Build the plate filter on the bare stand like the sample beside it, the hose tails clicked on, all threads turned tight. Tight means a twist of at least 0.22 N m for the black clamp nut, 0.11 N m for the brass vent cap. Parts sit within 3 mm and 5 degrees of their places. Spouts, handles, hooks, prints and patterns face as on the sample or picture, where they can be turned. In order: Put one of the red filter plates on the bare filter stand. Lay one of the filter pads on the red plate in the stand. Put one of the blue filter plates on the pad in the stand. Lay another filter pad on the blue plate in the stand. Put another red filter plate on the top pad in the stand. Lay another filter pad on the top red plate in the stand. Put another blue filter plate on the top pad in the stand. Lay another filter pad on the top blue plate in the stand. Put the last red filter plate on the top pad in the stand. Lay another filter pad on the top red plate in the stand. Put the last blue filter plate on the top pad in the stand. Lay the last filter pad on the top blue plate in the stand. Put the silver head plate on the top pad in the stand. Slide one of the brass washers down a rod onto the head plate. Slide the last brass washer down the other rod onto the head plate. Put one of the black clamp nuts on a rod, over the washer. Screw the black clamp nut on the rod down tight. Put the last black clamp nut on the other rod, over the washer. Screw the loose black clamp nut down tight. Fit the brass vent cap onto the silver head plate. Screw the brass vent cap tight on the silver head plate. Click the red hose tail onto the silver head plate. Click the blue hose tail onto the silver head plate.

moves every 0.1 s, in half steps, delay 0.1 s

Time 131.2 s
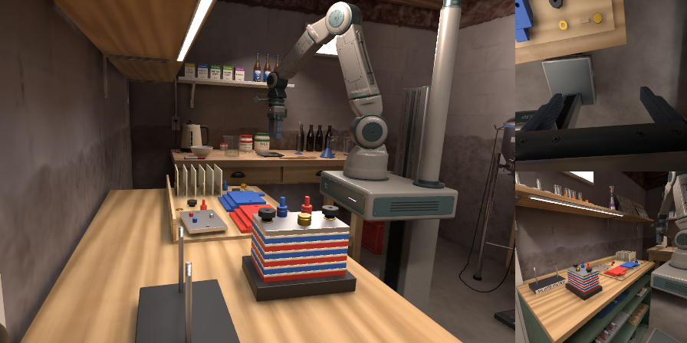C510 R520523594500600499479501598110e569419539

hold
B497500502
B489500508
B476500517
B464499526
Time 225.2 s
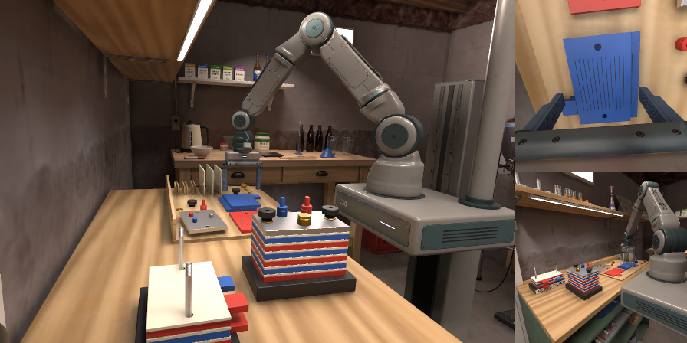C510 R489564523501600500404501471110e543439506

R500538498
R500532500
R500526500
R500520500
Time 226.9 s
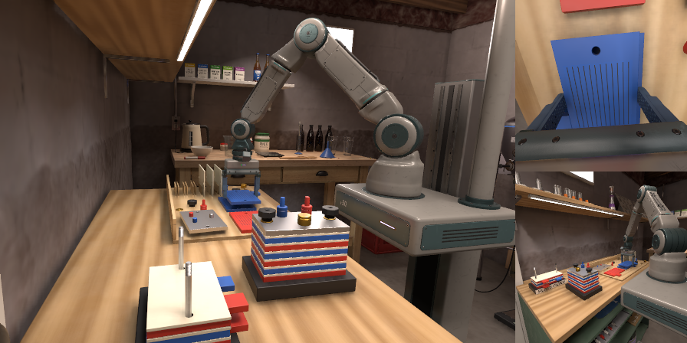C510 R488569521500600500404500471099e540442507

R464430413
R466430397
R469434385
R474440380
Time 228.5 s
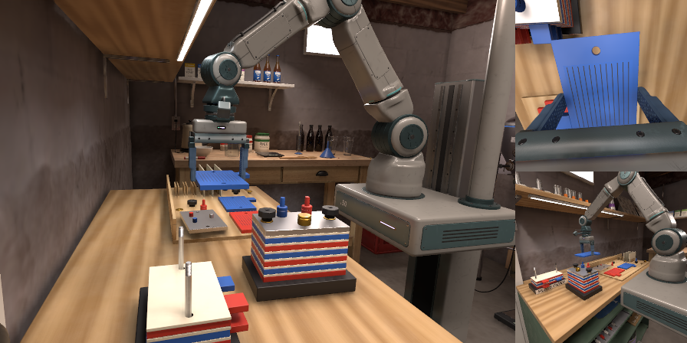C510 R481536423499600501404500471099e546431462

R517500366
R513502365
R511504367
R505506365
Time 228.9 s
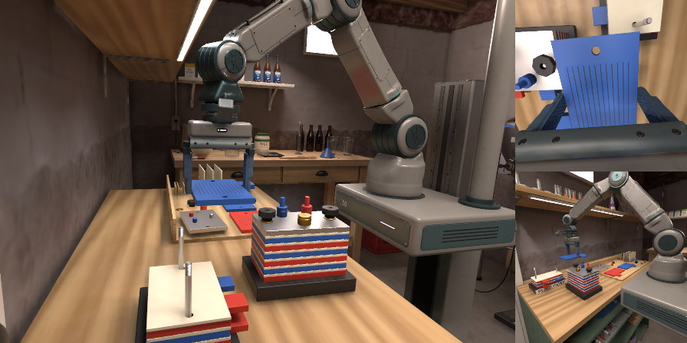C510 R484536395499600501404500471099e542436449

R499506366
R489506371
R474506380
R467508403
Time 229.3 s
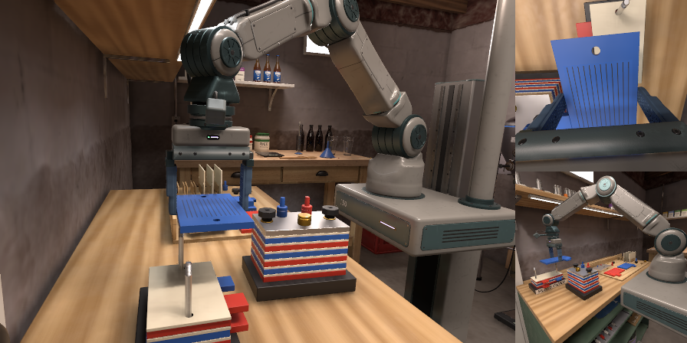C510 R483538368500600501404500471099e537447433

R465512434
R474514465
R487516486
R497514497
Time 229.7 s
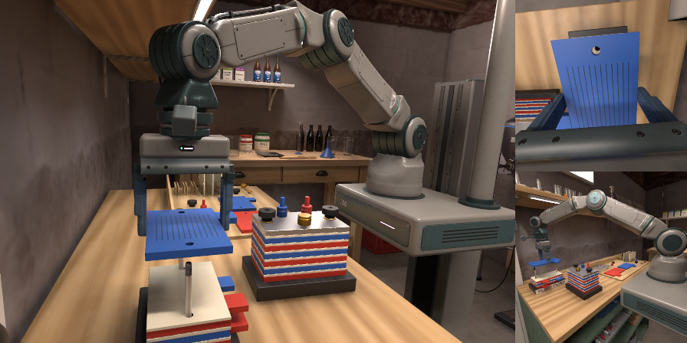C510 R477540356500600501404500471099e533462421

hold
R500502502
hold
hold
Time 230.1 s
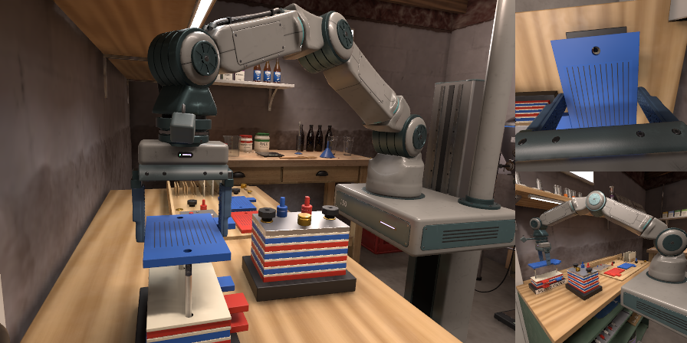C510 R477542355499600501404500471099e532463421

R502500500
R501502502500500498500
R501504502
R500504502
R500506500
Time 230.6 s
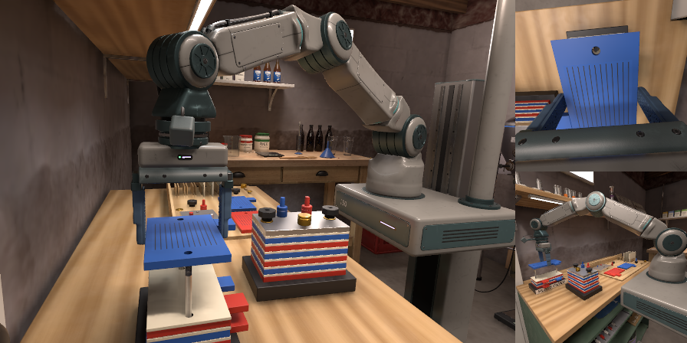C510 R477543356500600501404501471099e532464421

R502508500
R502516500
R500520500
R500522500
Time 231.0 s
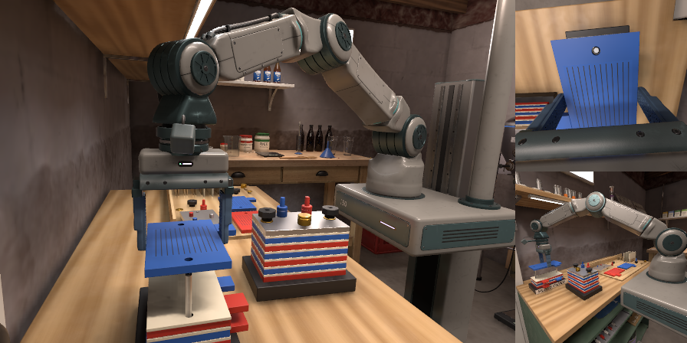C510 R478546356500600501404501471099e532464421

R500518500
hold
R500502502
hold
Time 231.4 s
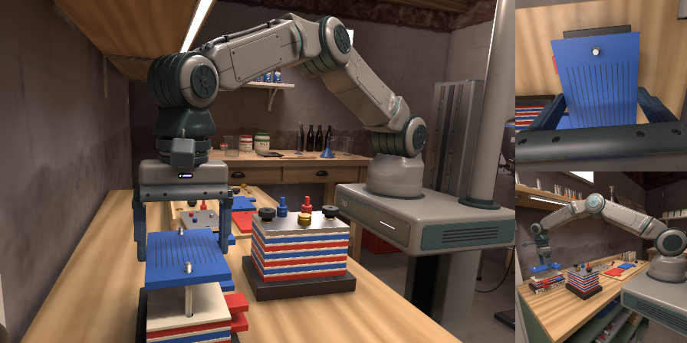C510 R477549356500600501404500471099e531466420

hold
R500510500
R502522500
R502538500
R500544500
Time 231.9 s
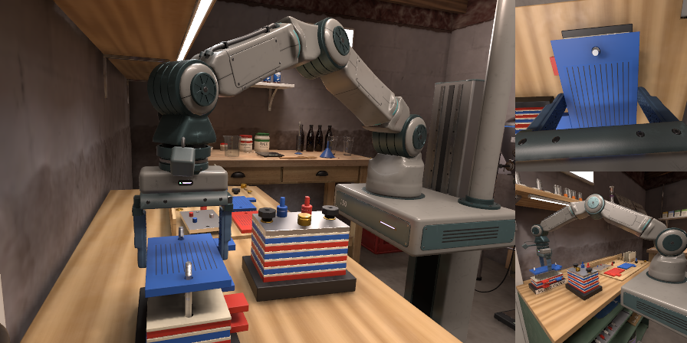C510 R478552356500600501404501471099e531466420

R500542500
R500532500
R500518500
R500510500
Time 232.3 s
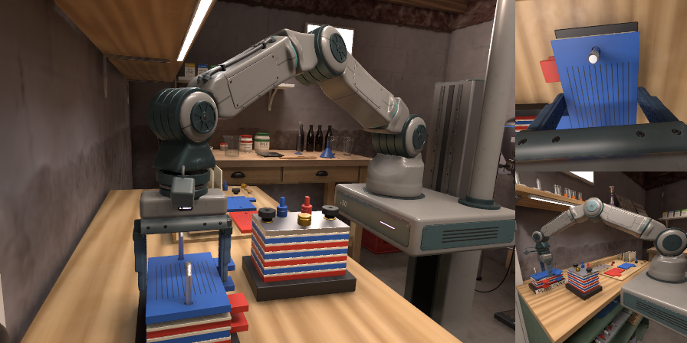C510 R478560356500600501404501471099e529470419

hold
hold
hold
R500496502500500500511
R500492502
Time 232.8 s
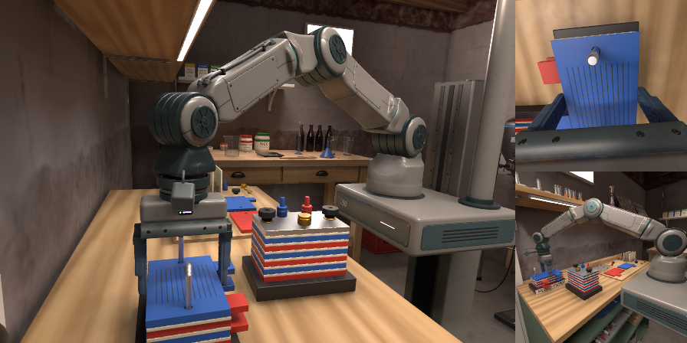C510 R478561356500600501404500471099e529471419

R500490500
R500490500
R500488500
R499486504
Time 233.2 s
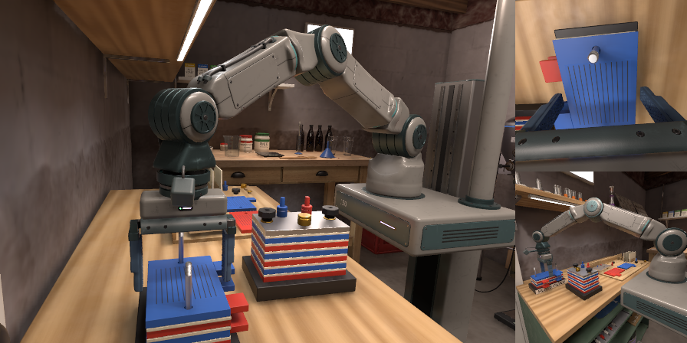C510 R478559356500600501404500471110e529470419

R493482519
R485478542
R475476574
R466478601
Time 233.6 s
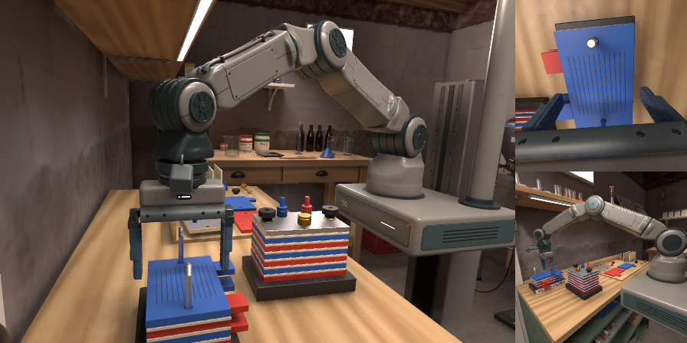C510 R476556359500600501404500471110e529466422

R462482618
R460484626
R464484629
R463486631
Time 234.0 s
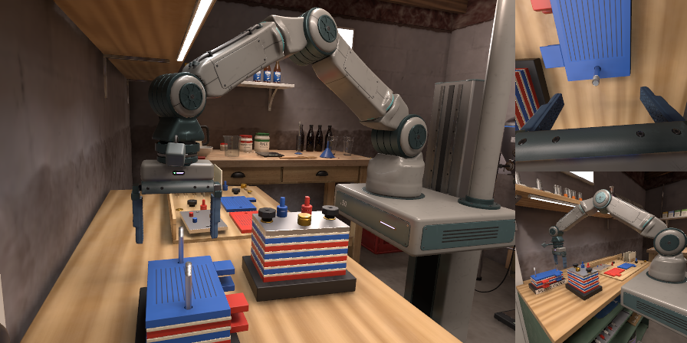C510 R469552382500600501404500471110e527457436

R466488630
R467488630
R469488630
R469490632
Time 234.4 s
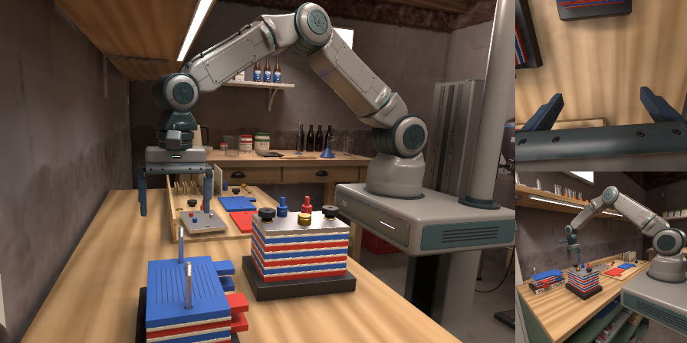C510 R462549409500600501404500471110e526450451

R471492633
R473492633
R475490632
R477490632
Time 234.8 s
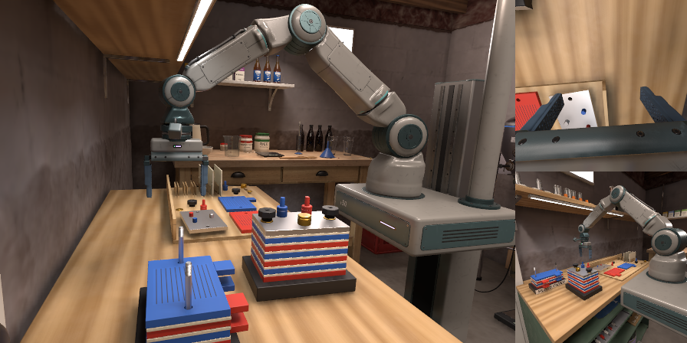C510 R455547436500600501404500471110e526447466

R479492633
R481492633
R481492633
R483494634
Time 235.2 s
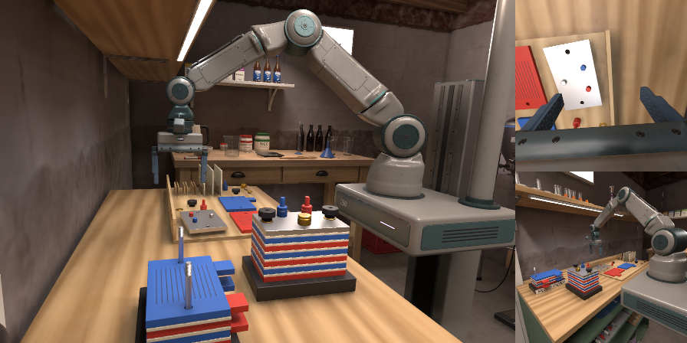C510 R451545463500600501404501471110e527446479

R485494634500500500500
R487492635
R489492635
R491494634
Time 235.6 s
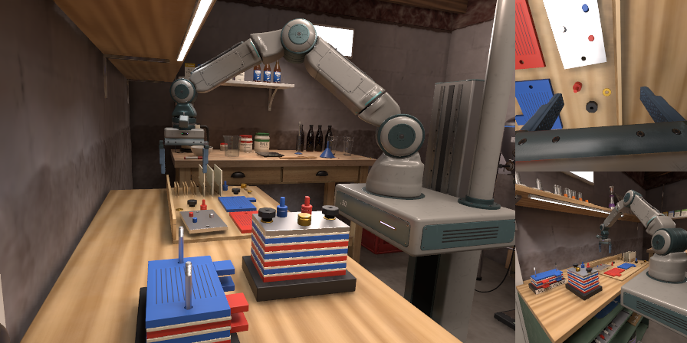C510 R448544491500600500404501471110e527449492

R493494634
R495494635
R497494635
R499496634
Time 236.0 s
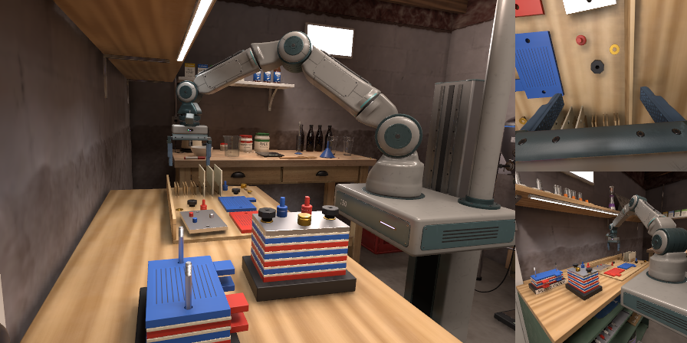C510 R446543518501600500404501471110e527454504

R501496634
R504496633
R506496623
R508500607
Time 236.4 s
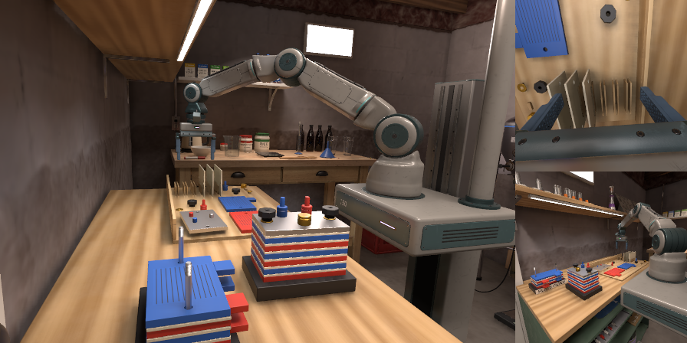C510 R446542549501600500404501471110e526467519

R508502576
R504504549
R501502521
R500502506
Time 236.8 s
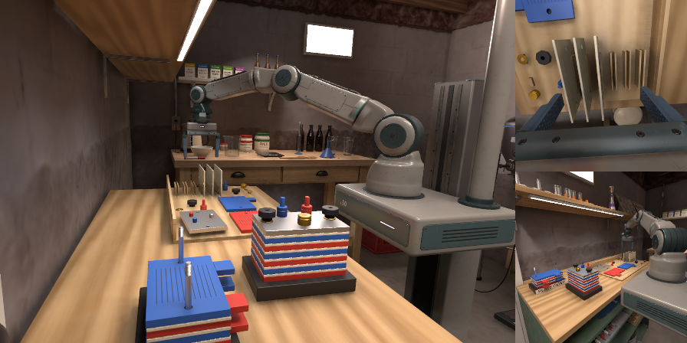C510 R447542563500600500404500471110e525474523

hold
hold
R498502500510500502460
R498508501521500507460
R500512500536500511460
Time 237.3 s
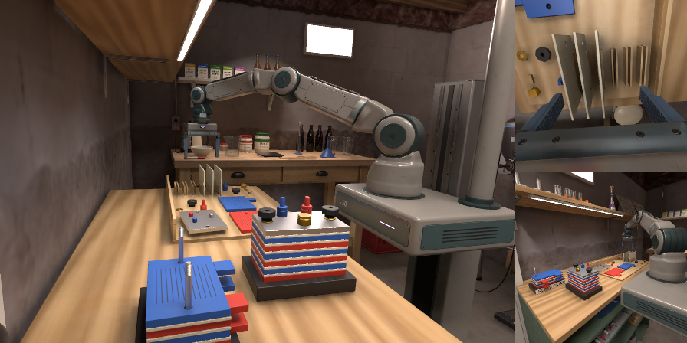C510 R447542564500600502404501471095e525473523

R501516502548500514460
R500518502556500516460
R498518501558500517500
R498518500546500514500
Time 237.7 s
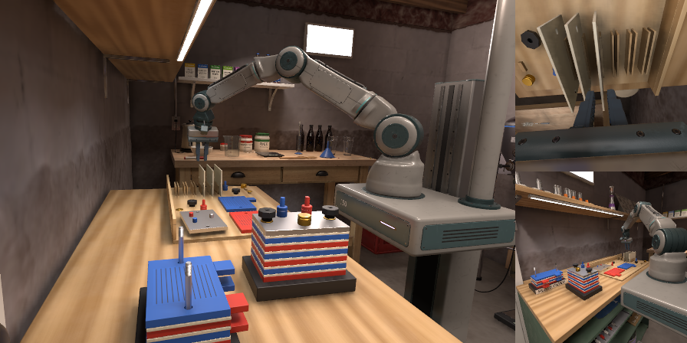C510 R447546565491594533404501471015e527459512

R499520498532500510500
R500524500517500506500
R500530500
R501530502
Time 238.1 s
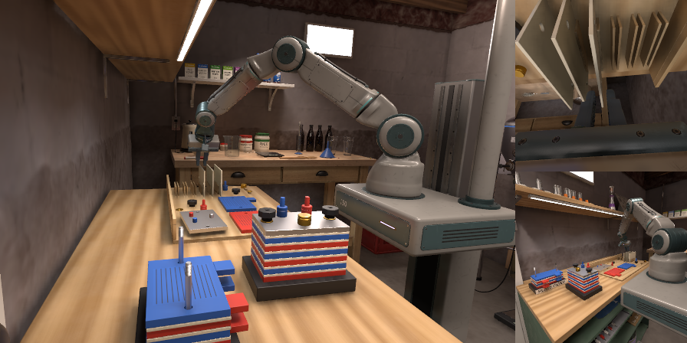C510 R447550564484582554404500471015e523456499

R501528502
R500516500
R499506498
hold
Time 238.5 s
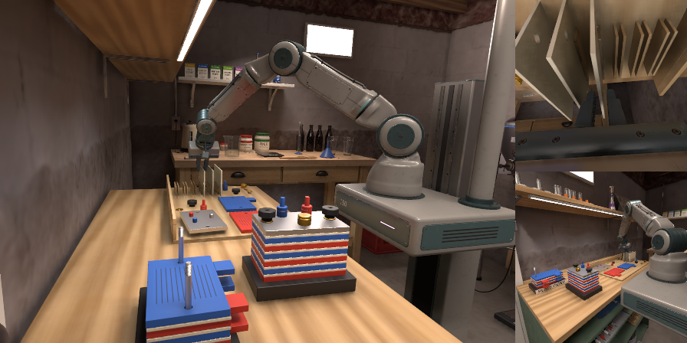C510 R447555565484582555404500471015e522459499

hold
R500500500500500500485
hold
hold
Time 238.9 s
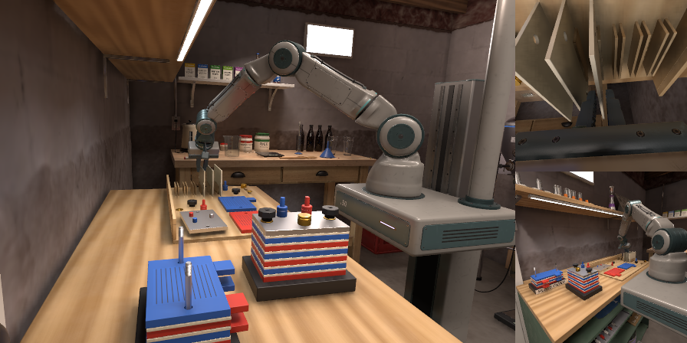C510 R447555565484582555404500471003e521459499

hold
R500498500
R500486500
R500470500
R500452498
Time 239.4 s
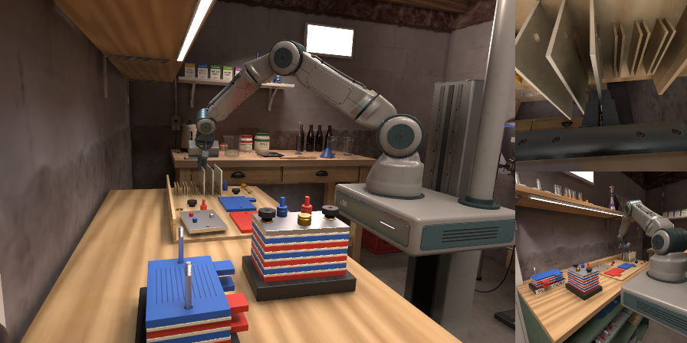C510 R447554565484582555404500471003e522458499

R501440494
R507428473502498500500
R514424446
R521428415501496502500
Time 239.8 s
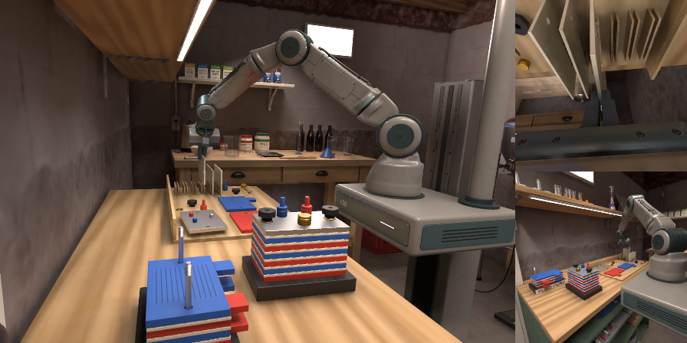C510 R448541561483582555405500470003e526451498

R526438395503496505500
R529450384504498507500
R529456377504498507500
R529464375504498509500
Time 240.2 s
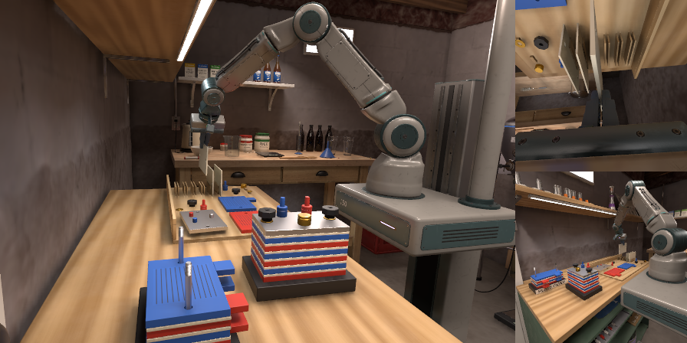C510 R453529540478579557405497468003e536438484

R529470375504498509500
R527476375503500511500
R525480374503500513500
R525484374502498515500
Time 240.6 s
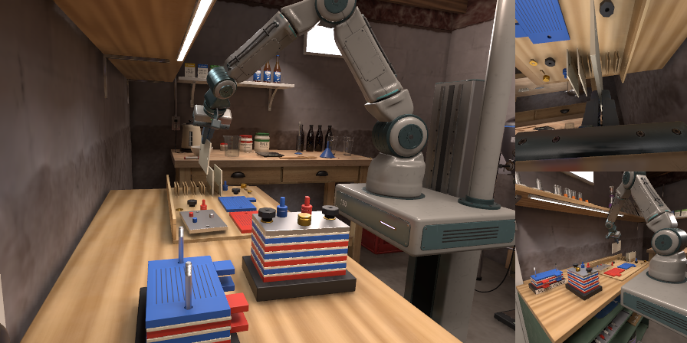C510 R459523514471576559406490467003e546429470

R526486372502498517500
R524488370501498519500
R524490370501498521500
R524494372500498523500
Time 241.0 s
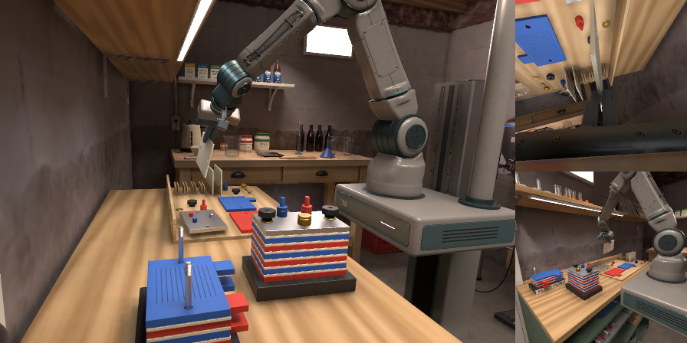C510 R464520488461570559409479465003e556425459

R522496371500498525500
R522500371498496526500
R520502369495496528500
R522504370495496530500
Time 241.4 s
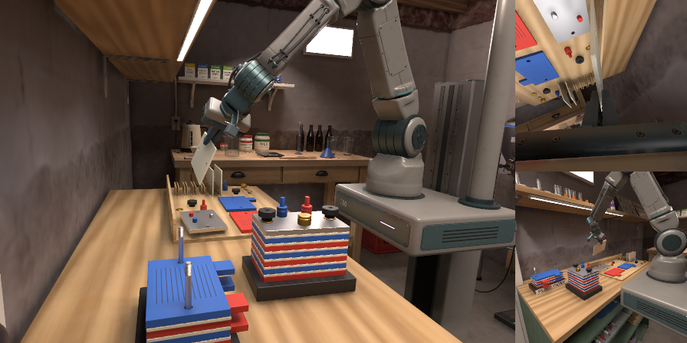C510 R469519461447562558415462463003e561424450

R520504369493496529500
R520506369490496531500
R520510369488496532500e509524430
R520512369487496534500
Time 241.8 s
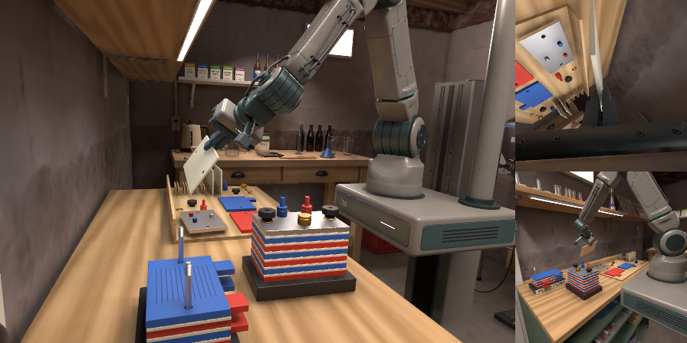C510 R474520434433553553427443464003e564427440

R518514369485496535500
R520516371483496537500
R520518371481496536500
R520520371478496538500
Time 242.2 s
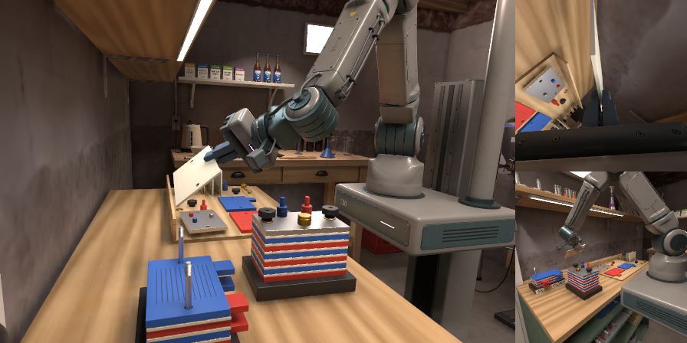C510 R478523408420539546445423469003e566434424

R520524371476494537500
R519528373476494539500
R519532375474494539500
R519536383474494537500
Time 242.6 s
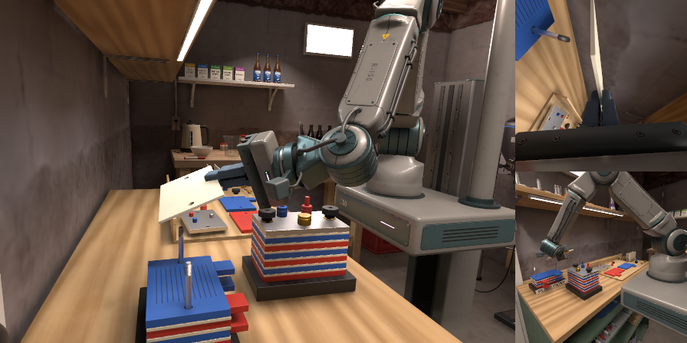C510 R482528381410523538469407482003e568446407

R517538399478492532500
R514540429484494523500
R509540457488496514500
R502534482494498507500
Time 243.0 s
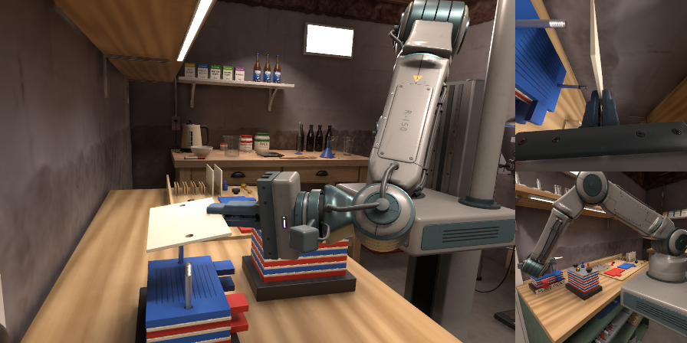C510 R485536362406509532489401496003e571463393

R500526494
R500514500
R500506502
hold
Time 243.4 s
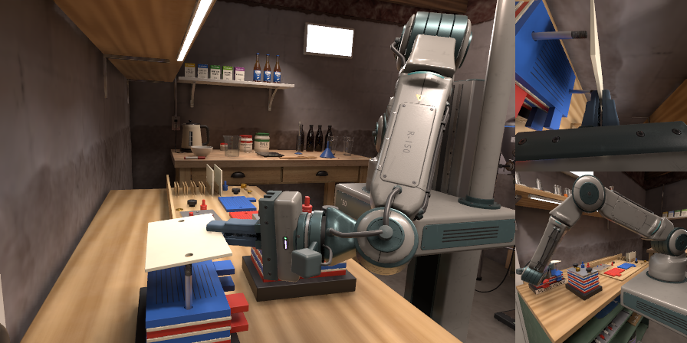C510 R485541361405508531491400497003e571469390

hold
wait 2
R500504500
R500508500
R500512500
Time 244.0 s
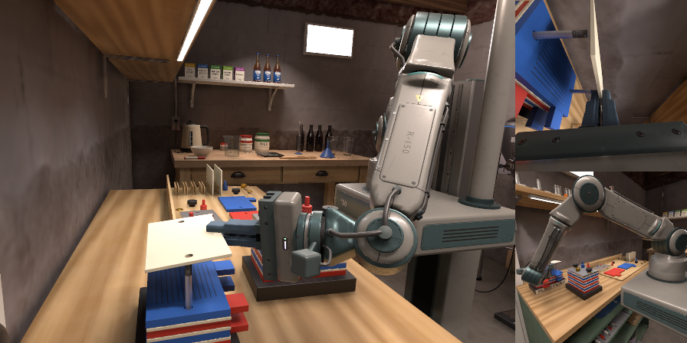C510 R485541361405508531490401497003e571469390

R500514500
R498518500
R498522500
R500520502
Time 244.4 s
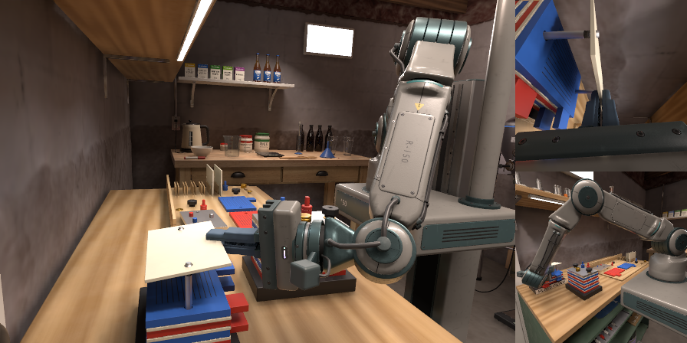C510 R485545361405508531490401497003e571472389

R500516502
R500510500
R500504500
hold
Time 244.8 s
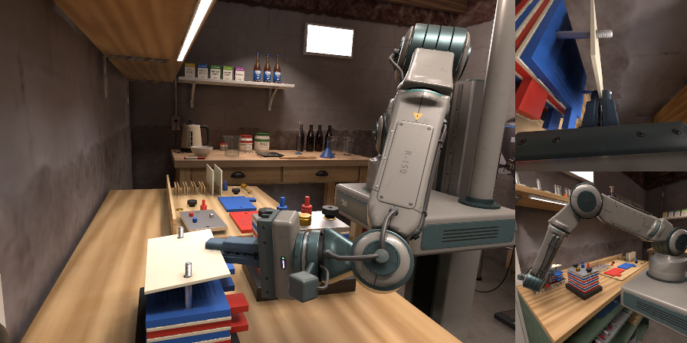C510 R485548361405508531490401497003e570474388

hold
hold
R500510500500500498500
R500522500501500494500
R500528500502500492500
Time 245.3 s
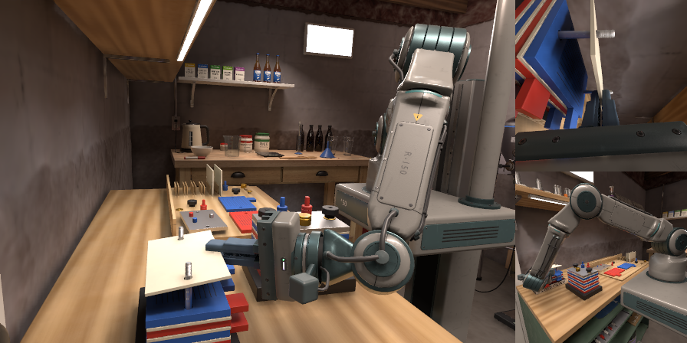C510 R485549361405509531489401497003e570474388

R500526500501500494500
R500520502501500496500
R500514502
hold
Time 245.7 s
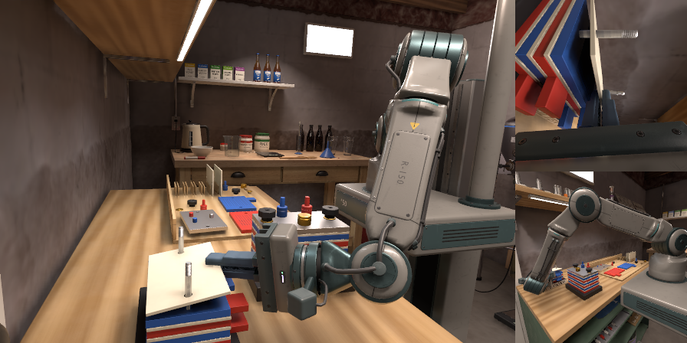C510 R485554361406512531486401496003e569477387

hold
hold
R504498499500500500510
R507498498
R509498496
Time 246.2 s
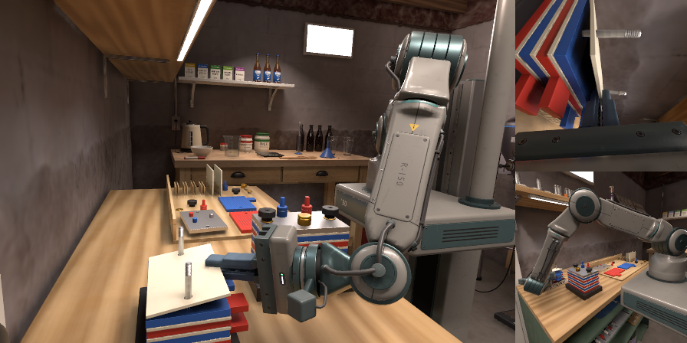C510 R485554361406512531485401496012e569477387

R509498498
R511498499
R513498497
R523498491
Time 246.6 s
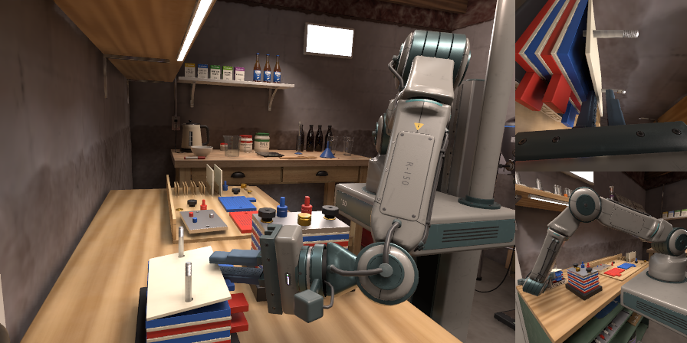C510 R487554360406513531485401496013e570477387

R532494489
R530488497501500494500
R518482511505498489500
R506470533510498478500
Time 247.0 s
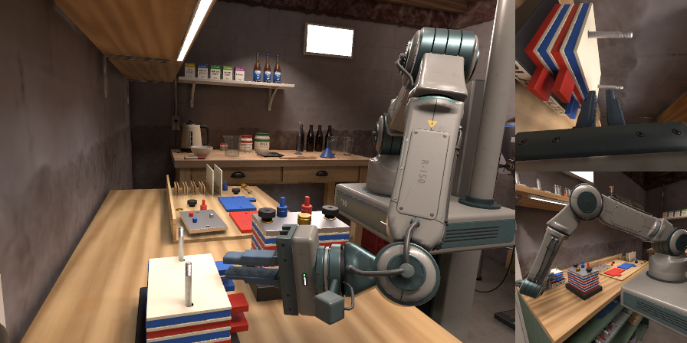C510 R493553359406513531484401495013e573475387

R499458553515498467500
R495448577517498455500
R495448596519498447500
R496452608518498443500
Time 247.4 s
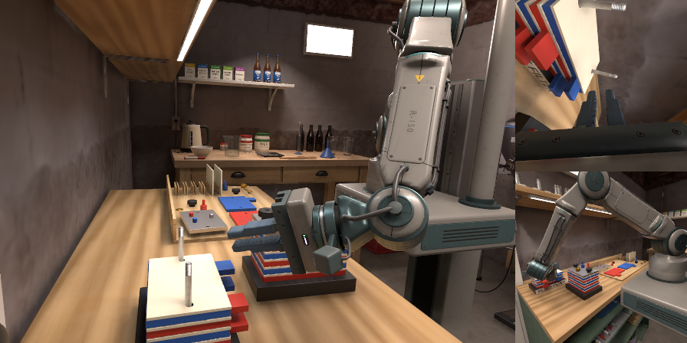C510 R493545368410531531463408486013e571457397

R498460617517496442500
R500470624514496444500
R501480626511496447500
R506490625509496449500
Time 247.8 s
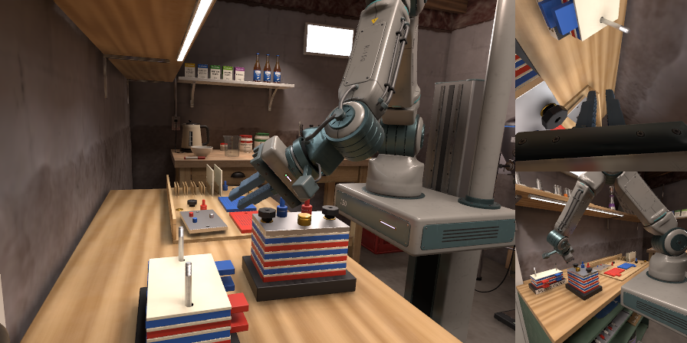C510 R493536395430563535428435473013e565433426

R506498623504496451500
R509504622501498455500
R509512622497498456500
R510518618494498459500
